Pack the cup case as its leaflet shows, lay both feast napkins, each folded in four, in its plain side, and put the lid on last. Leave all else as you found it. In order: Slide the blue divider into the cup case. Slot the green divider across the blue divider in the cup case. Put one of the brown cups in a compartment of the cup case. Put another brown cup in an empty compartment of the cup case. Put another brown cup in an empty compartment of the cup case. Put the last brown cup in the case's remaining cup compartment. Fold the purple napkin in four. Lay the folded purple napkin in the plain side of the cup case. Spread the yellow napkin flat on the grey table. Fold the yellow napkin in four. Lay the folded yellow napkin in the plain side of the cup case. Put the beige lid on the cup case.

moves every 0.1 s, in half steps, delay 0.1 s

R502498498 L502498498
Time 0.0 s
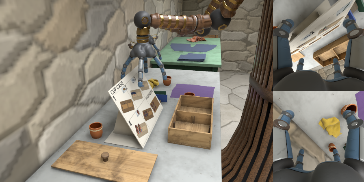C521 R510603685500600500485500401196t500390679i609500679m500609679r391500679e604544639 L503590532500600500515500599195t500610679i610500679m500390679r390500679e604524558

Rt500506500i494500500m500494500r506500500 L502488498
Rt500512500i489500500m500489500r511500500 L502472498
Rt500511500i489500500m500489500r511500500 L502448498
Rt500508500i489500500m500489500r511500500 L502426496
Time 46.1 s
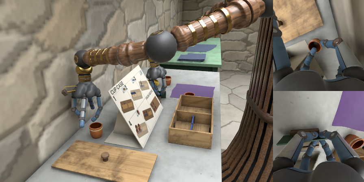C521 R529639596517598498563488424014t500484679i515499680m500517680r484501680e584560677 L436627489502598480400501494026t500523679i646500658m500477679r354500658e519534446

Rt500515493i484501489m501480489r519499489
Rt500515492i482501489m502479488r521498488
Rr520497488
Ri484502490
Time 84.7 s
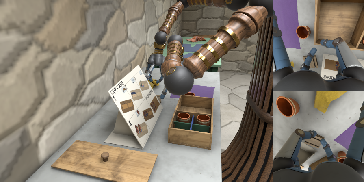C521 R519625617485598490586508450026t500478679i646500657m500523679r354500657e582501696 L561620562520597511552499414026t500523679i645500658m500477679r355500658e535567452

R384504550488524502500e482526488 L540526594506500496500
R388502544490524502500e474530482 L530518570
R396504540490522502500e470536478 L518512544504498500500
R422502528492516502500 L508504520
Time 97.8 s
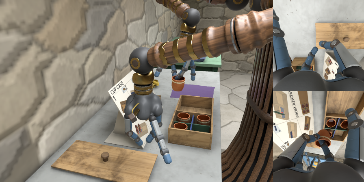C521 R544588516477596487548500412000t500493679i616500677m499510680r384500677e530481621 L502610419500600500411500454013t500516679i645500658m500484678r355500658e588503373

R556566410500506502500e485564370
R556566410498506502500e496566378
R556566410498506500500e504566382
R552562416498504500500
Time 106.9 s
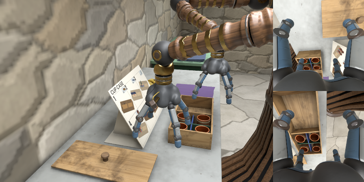C521 R592607515499600500537500407196t500391679i610500679m500609679r390500679e563503609 L521609439500600500407500463195t500610679i610500679m500390679r390500679e602503384

B470490484
B484495491
hold
hold
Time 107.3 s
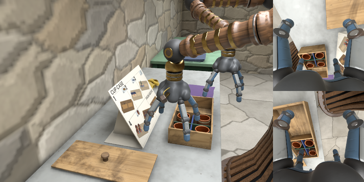C521 R604607520499600500532500405196t500391679i610500679m500609679r390500679e581503616 L530609448500600500405500468195t500610679i610500679m500390679r390500679e608503389

hold
hold
hold
hold
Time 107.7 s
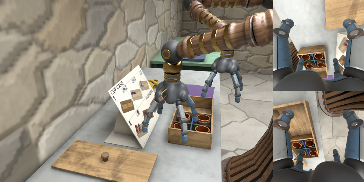C521 R603607520500600500532500405196t500391679i610500679m500609679r390500679e580503616 L529610447501600500405501468195t500610679i610500679m500390679r390500679e608503389

hold
hold
hold
hold
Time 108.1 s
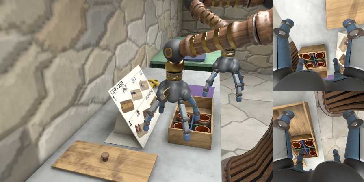C521 R604607520500600500532500405196t500391679i610500679m500609679r390500679e581503616 L530609448500600500405500468195t500610679i610500679m500390679r390500679e608503389

R503500520500506500500t500505500i495500500m500494500r506500500 L511498521t500494500i494500500m500506500r506500500
R505500542500512500500t500511500i489500500m500489500r511500500 L519498542t500489500i488500500m500512500r512500500
R503502572500520500500t500511500i489500500m500488500r511500500 L528500573498498500500t500489500i488500500m500512500r512500500
R503504597502526500500t500509500i489500500m500489500r511500500e515492585 L537502597498496500500t500491500i489500500m500511500r511500500e461510520
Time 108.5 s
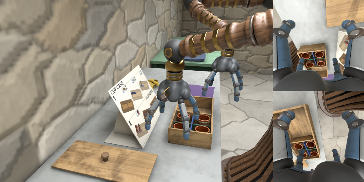C521 R604607524500600500528500404187t500396679i604500679m500603679r396500679e581503621 L531610452500600500405500468187t500604679i604500679m500397679r396500679e607504389

R501506611502532500500t500506500i489500500m500489500r511500500e524490600 L543504617498496500500t500494500i488500500m500511500r512500500e448514528
R502508619502536500500t500505500i489500500m500489500r511500500e533494610 L545502622498496500500t500495500i488500500m500512500r512500500e437518538
R503508621502536500500t500505500i489500500m500489500r511500500e542494613 L548504624t500495500i488500500m500512500r512500500
R503506623504536499500t500507500i489500500m500489500r511500500e548488614 L547504622498498500500t500493500i488500500m500512500r512500500
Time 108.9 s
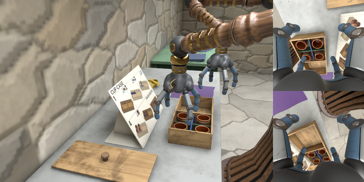C521 R604609547500600500505500400163t500407679i590500679m500589679r410500679e587502643 L539611475500600498406499465162t500593679i588500679m500411679r412500679e596506396

R503506621504536499500t500508500i489500500m500489500r511500500e556492611 L548504624498496500500t500492500i488500500m500512500r512500500
R503508621504536499500t500508500i489500500m500489500r511500500e564490610 L548504624t500491500i488500500m500512500r512500500
R503508621502536500500t500509500i489500500m500488500r511500500e573482604 L548504626500498500500t500491500i488500500m500512500r512500500
R503508623504536499500t500509500i489500500m500488500r511500500e580484601 L548506624500496500500t500491500i488500500m500512500r512500500
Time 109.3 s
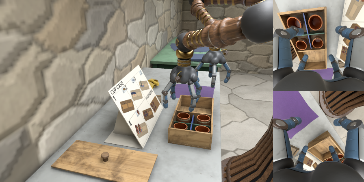C521 R604610571500600502480502402143t500415679i578500679m500577679r422500679e599500668 L548612499499600497407498462142t500585679i576500679m500424679r424500679e580512409

R503506621504534501500t500509500i488500500m500488500r512500500e588486598 L548506624500496500500t500490500i488500500m500512500r512500500
R503506621504534501500t500509500i488500500m500488500r512500500e593482591 L548504624498496500500t500490500i488500500m500512500r512500500
R503506621504536501500t500509500i488500500m500489500r512500500e593474579 L548502624t500489500i495500500m500505500r505500500
R503508621502536500500t500511500i494500500m500495500r506500500e596472568 L548504626500498502500t500488500i495500500m500505500r505500500
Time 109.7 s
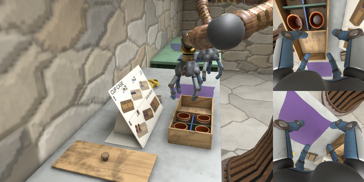C521 R604612598501600503455503411118t500426679i564500679m500563679r436500679e619496690 L558613526499600496408498460115t500573679i562500679m500438679r438500679e563521431

R501506621502536502500t500512500i495500500m500496500r505500500 L548504624500496502500t500488500i496500500m500504500r504500500
R501506621504536501500t500512500 L546504624t500499500i498500500m500502500r502500500
R502508619504536501500t500503499i492500499m500493499r508500499 L547506622498498500500t500493498i487500497m500513497r513500497
R500508619504536501500t500510497i482500495m500482495r518500495e587478537 L545506620498496500500t500496500i499500500m500501500r501500500
